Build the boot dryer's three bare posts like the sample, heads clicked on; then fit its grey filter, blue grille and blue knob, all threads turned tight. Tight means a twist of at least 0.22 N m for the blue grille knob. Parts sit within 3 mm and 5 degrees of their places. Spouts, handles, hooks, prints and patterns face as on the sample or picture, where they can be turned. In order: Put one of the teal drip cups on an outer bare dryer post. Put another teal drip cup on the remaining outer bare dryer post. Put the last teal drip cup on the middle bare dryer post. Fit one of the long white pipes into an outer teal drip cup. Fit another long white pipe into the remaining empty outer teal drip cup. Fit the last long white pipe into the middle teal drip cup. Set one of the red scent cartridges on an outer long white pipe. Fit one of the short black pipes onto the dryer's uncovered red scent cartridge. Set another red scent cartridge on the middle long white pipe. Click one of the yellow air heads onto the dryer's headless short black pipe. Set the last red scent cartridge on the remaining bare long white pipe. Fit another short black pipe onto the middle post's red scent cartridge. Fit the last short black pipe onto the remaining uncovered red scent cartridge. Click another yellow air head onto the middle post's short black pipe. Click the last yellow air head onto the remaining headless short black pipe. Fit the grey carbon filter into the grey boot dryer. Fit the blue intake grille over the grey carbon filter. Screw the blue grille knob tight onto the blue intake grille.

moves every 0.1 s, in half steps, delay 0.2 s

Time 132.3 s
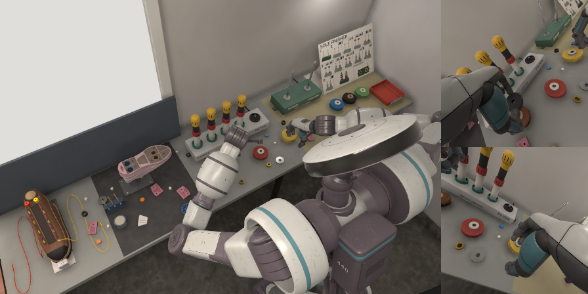C555 R593818489500600500459500591058t521519653i534597655m509597654e715739441 L521811475500600499508499400025t525473633i525411635m509444579e467801355

L588500576502482501500e585500584
L586500580502484501500e586492582
L582500582502484501500e585484581
L575502587500482500500e584478579
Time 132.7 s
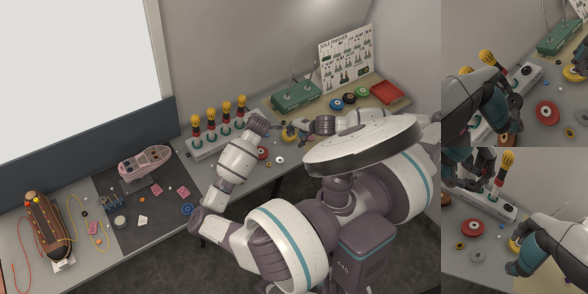C555 R593818489500600500459500591058t521519653i534597655m509597654e715739441 L539811490500600499520499402025t525473633i525411635m509444579e484802374

L565500595502482501500e564458585
L548502601502484501500e526428591
L520502606503484499500e494406594
L489506607503484499500e479396585
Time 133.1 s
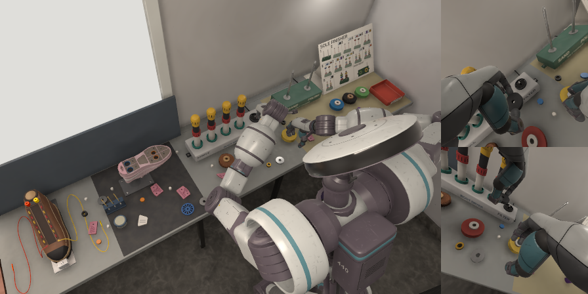C555 R593818489500600500459500591058t521519653i534597655m509597654e715739441 L554811509499600499532499405025t525473633i525411635m509444579e501797392

L463520601501484498500e474400573
L452540588501484498500e477412556
L457570567502484497500e486432540
L471578543504488498500e492452526
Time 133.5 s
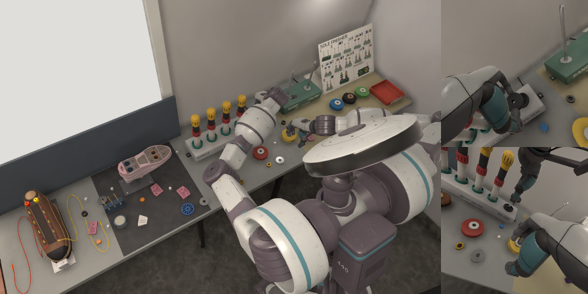C555 R593818489500600500459500591058t521519653i534597655m509597654e715739441 L552814530499600499543499410025t525473633i525411635m509444579e499776410

L484568521503494499500e492470514
L491544504e492486507
L494522499e493496500
hold
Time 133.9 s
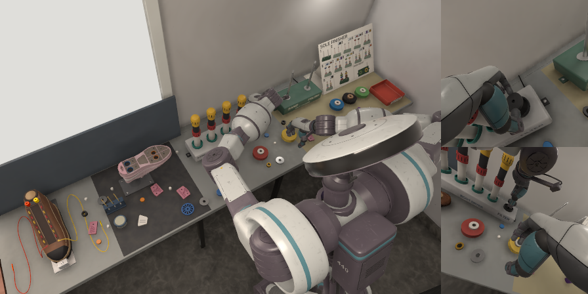C555 R593819489500600500459500591058t521519653i534597655m509597654e715739441 L547828538499600499550500413026t525473633i525411635m509444579e498765417

hold
hold
hold
hold
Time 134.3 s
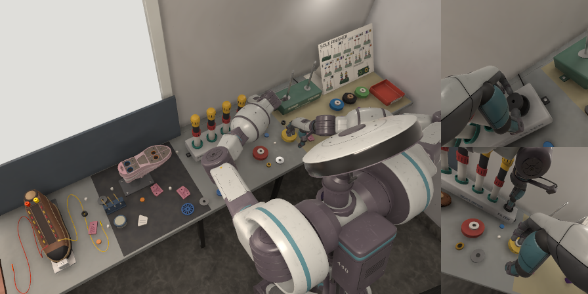C555 R593818489500600500459500591058t521519653i534597655m509597654e715739441 L546829538499600500550500413026t525473633i525411635m509444579e497764417

R500498500 L500500500
hold
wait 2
L501508503497500498500e502494504
L500516504495500497500e505488507
